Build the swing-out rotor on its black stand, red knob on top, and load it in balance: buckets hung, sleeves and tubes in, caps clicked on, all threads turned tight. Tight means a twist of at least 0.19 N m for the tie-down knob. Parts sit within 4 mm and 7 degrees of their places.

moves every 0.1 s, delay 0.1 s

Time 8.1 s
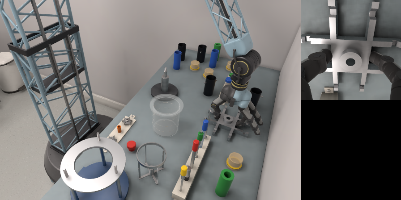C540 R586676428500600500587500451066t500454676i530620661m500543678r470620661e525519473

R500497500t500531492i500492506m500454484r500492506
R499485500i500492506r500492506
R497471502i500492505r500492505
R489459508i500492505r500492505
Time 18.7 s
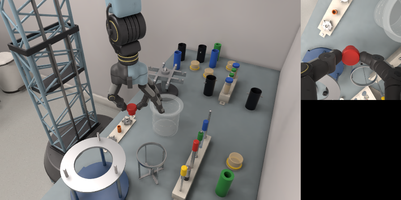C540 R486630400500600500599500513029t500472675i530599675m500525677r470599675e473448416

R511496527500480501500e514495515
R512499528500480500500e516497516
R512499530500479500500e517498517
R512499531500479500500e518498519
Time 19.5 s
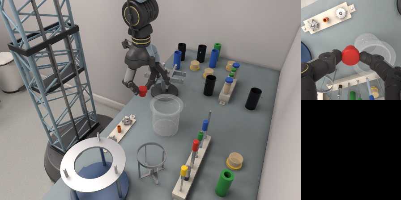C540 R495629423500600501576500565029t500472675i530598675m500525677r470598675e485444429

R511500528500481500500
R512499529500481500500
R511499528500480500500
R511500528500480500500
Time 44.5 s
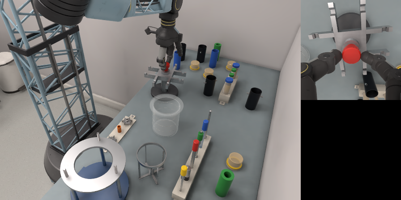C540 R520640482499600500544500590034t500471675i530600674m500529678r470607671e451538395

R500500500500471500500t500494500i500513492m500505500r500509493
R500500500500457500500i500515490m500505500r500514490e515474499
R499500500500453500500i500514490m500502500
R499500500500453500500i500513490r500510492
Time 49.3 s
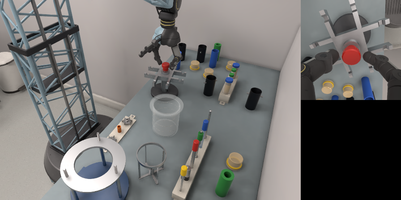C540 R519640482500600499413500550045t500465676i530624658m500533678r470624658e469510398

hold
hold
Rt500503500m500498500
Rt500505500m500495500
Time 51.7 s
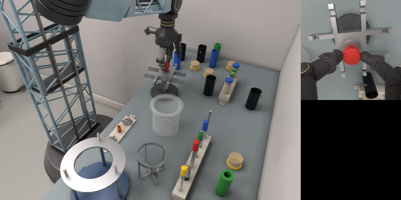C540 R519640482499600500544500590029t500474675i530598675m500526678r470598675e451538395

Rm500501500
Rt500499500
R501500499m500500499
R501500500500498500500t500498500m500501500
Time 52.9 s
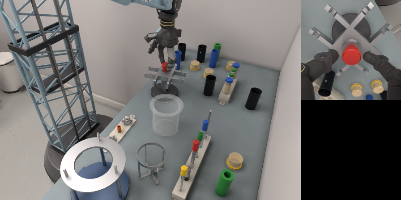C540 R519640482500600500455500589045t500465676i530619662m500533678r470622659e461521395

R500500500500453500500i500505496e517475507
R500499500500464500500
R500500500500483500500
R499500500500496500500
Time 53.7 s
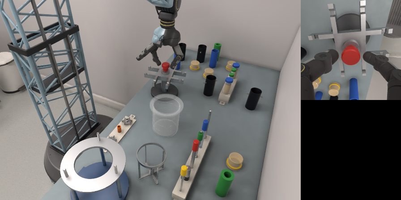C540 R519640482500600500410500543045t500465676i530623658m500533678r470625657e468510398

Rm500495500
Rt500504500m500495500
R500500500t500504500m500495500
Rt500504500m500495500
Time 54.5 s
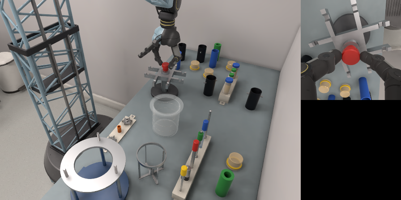C540 R519640482500600500425500566031t500471675i530621660m500526678r470623658e467513397

R501500500500548500500i500493505r500492506e481531495
R502499499500548500500t500517494i500494504m500470488r500492506
R502499499500548500500i500495504r500492505
R502499499500548500500i500492505r500492505e481530498
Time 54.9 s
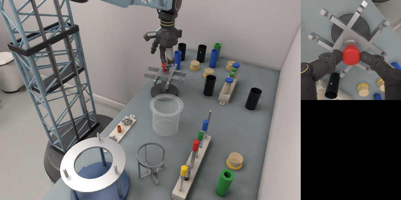C540 R519640482499600500483500599029t500473675i530611668m500526678r470614665e459525395

R502499499500548499500r500492505
R502499498499539499500i500495503r500492505e483527500
R502499498499521500500i500496502r500492505
Ri500496502r500492504
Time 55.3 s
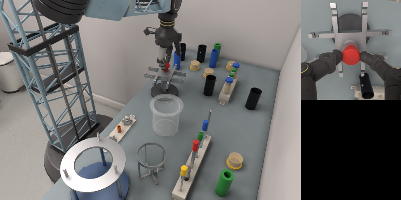C540 R519640482500600500542500591029t500473675i530605672m500526678r470605671e451537394

Ri500496502r500491504
Ri500496502
Rt500509497i500499501m500483494r500499501
Rt500501500i500501499m500498500r500504498
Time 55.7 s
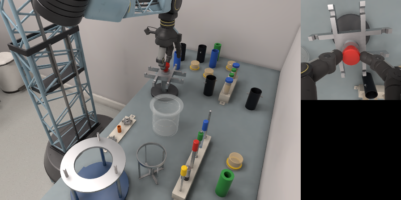C540 R519640482499600500543500590029t500473675i530600674m500526678r470596675e451539395

Rt500499500i500502499m500501500r500505498
Ri500502499
R502500498500491500500t500499500
R501500499500473500500t500499500m500499500
R500500500500458499500t500495500m500503500
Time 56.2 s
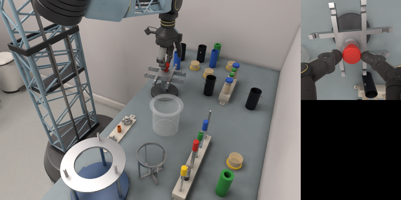C540 R519640482499600500540500592034t500472675i530603673m500529678r470601673e451538394

R499500500500453500500t500494500i500510493m500505499r500512493e518469500
R499500500500452500500i500514491m500505499r500516490
R500500500500452500500t500497501i500514490m500502500r500518488e518471503
R500499500500452500500t500498501i500513490r500513490
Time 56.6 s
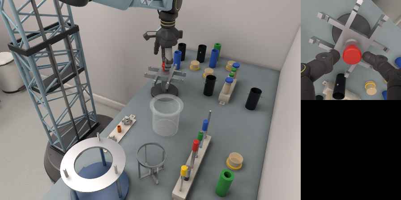C540 R519640482500600500478500598043t500467675i530610668m500533678r470609669e459526394

R500499500500453500500i500506495r500509493
R499500500500453500500i500510492e517473506
R500500500500458500500r500503497
R500500500500475500500i500504496r500501499
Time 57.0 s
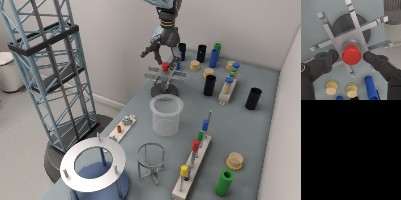C540 R519640482500600500421500562045t500465676i530621661m500533678r470624658e466513397

hold
hold
Rt500501500m500499500
Rt500504500m500495500
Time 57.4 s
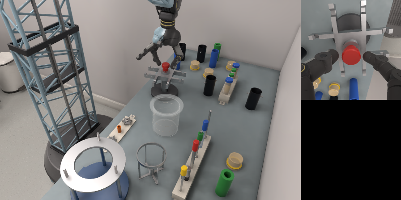C540 R519640482500600500410500543045t500465676i530624657m500533678r470625657e469510398

Rt500505500
Rt500505500m500495500
Rt500505500m500495500
R500500500500503500500t500505500m500495500
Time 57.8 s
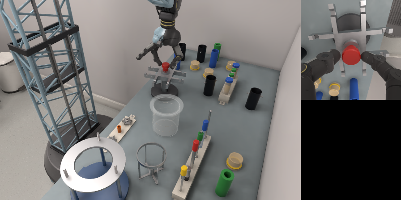C540 R519640482500600500410500543037t500469676i530625657m500529678r470625657e469510398

R500500500500519500500t500505500m500499500
R500500500500536500500t500503499i500500501m500494498r500499501e486522494
R500500500500546500500t500510497i500495505m500482494r500495504
R500500500500548500500t500516494i500493506m500472489r500493506e480530493
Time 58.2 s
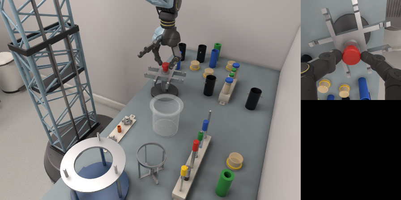C540 R519640482500600500424500564032t500472676i530625657m500528679r470625657e466514397

R500499500500548500500t500518493i500491507m500470488r500493506
R500499500500548500500t500519493i500491507m500469487r500492506e480531496
R501499500500547500500i500492506r500492506
R501499499500547500500i500492505r500492506e480532499
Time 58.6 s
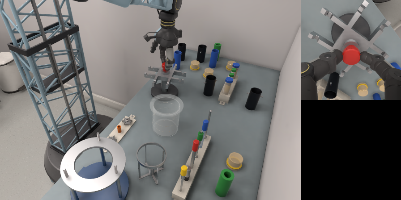C540 R519640482499600500482500598029t500474675i530616664m500526678r470617663e458526395

R501499499500546500500i500492505r500492505
R501499499499533500500i500492505r500492505
Ri500492505r500493504
Ri500492504r500492504
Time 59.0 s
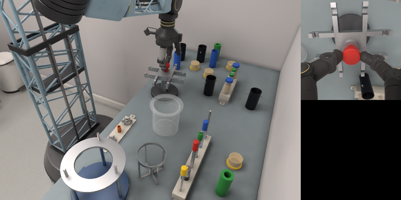C540 R519641482499600501541500591029t500474675i530606671m500526678r470607670e451538395

R501499499500500499500
Rr500494503
Ri500496502r500494502
Rt500515495m500473490r500496502
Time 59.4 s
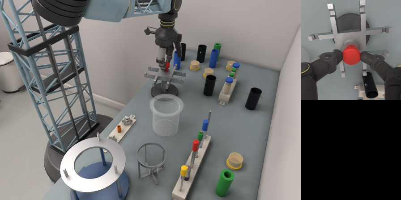C540 R519641482500600500544500590029t500474675i530598675m500526678r470599674e451539395

Rt500506498i500499500m500489497r500501500
Rt500499500i500502499m500500501r500504498
Rm500501500
hold
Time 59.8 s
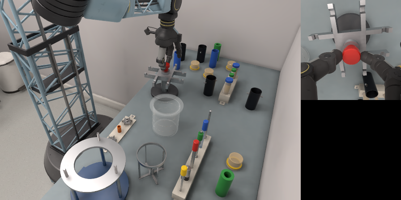C540 R519640482500600500544500590033t500472676i530598675m500528679r470599674e451539394

Rt500499500m500500499
R500500500500498500500t500498500m500501499
R500500500500484500500t500493500i500506497m500505499r500506497
R500500500500466500500t500493500i500516491m500506499r500513492e513478499
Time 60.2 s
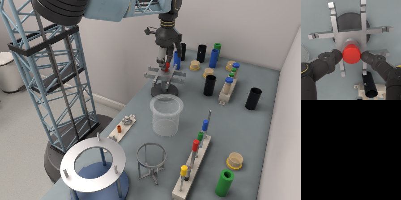C540 R519640482500600500536500593037t500470676i530599674m500530678r470600673e452537394

R500500500500455500500i500516490m500504500r500516490
R500500501500452500500i500516489m500501500r500515490e519470501
R500499500500452500500t500499500i500512490r500511493
R500499500500453500500i500510492r500508494
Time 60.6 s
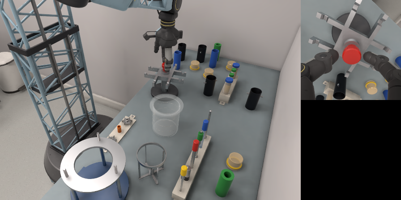C540 R519641482500600500480500598046t500465676i530616664m500534678r470616663e457528394

R500499500500453500500r500506495e518472505
R500500501500452500500
R499500500500453500500i500501499r500505496
R500500500500465500500e512481505
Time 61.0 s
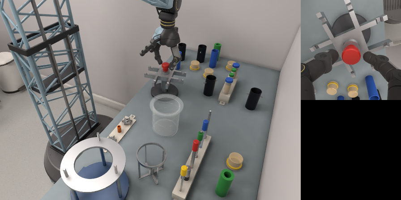C540 R519640482500600500417500556045t500465676i530624657m500534678r470622660e467512397

R500500500500483500500
Rr500501499
R500500499500500500500
hold
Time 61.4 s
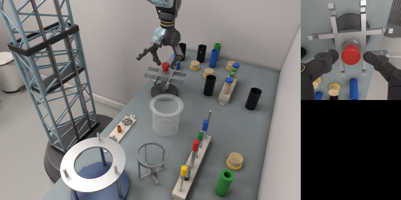C540 R519640482500600500410500543045t500465676i530624657m500534678r470625657e468510398

hold
Rt500504500m500497500
Rt500505500m500496500
R500500501m500496500
Rt500505500m500496500
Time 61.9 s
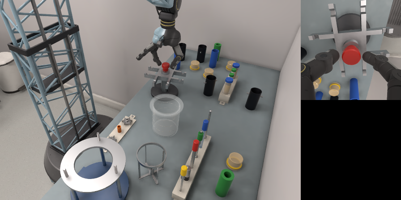C540 R520640482500600500410500543040t500468676i530624657m500531678r470625657e468511398

Rt500505500m500496500
Rt500505500m500496500
R500500500500512500500t500501500m500496500
R500500500500530500500t500504498i500499501m500493498r500498501
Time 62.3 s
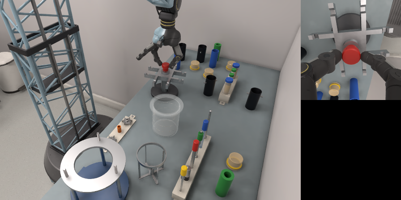C540 R520640482500600500410500543033t500472676i530624657m500528678r470625657e469511398

R500500500500543500500t500511496i500493506m500483494r500495505
R500500499500547500500t500518493m500473489r500493506e481528493
R500500499500548500500t500518493i500492506m500472489r500492506
R500499500500548500500t500518494i500492506m500472489r500492506e481531496
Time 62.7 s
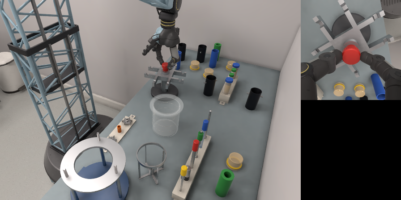C540 R520641482500600500444500583030t500473675i530620661m500526677r470621660e463519396

R500499500500548500500i500492506r500492506
R501499500500548500500i500492505r500492505e480532498
R501499500500547500500i500492505r500492505
R501499500500539500500i500492505r500492505
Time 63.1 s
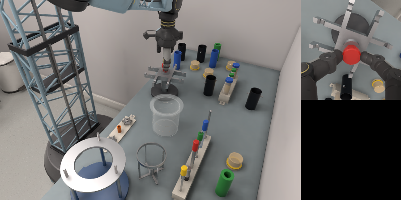C540 R519641482499600500518500598029t500474675i530609668m500526677r470609668e453535394

R501499500500521500500i500492505r500492505
Ri500492505r500492505
hold
hold
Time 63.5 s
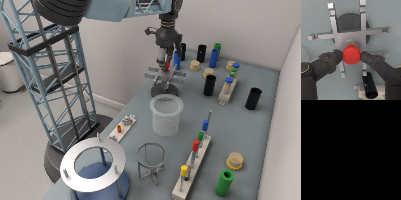C540 R519641482499600501544500590029t500474675i530601673m500526677r470601673e451539395

Rt500510497i500499500m500484495r500499500
R501499499500500499500t500501500i500502499m500498500r500502499
Rt500499500m500501500
R501499500500496500500
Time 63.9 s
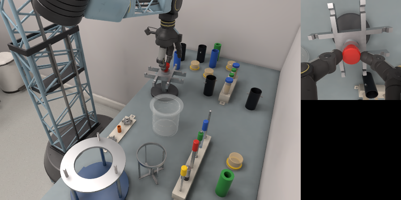C540 R519641482500600500544500590031t500473676i530599675m500527678r470599675e451539395

R501500500499480500500t500499499m500500499e509488500
R500500500499463500500t500499500
R499500500500454500500t500496500m500504500
R500500500500452500500t500494500i500512493m500505500r500511493e518468500
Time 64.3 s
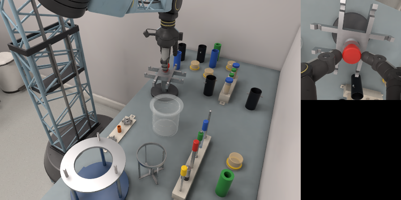C540 R520640482500600500511500599035t500471675i530601674m500529678r470601674e454534394

R500500500500452500500i500515491r500515491
R500499501500452500500t500496500i500513491m500502500r500519487e518473504
R500499501500452500500i500507495r500513490
R500500500500453500500i500505496r500509493
